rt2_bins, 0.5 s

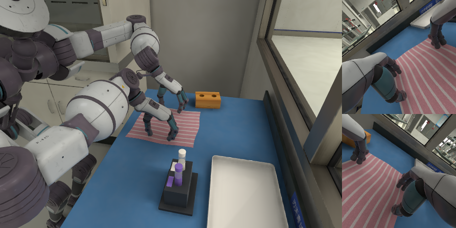R 639 87 849, 0 0 -100, 99 13 0, 60, tips 21 18 153, 34 98 155, 9 98 155. L 614 285 847, 0 0 -100, -100 -10 0, 60, tips 22 -18 153, 33 -98 155, 9 -98 155. Base. Camera 913 -521 1411, -29 77 -57, 94 35 0

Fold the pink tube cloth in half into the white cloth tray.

0 128 127 121 128 128 130 126 128 128 128 128 128 128 128 128 128 128 128 123 128 128 128 125 128 128 128 128 128 128 128 128 128 128 128 128
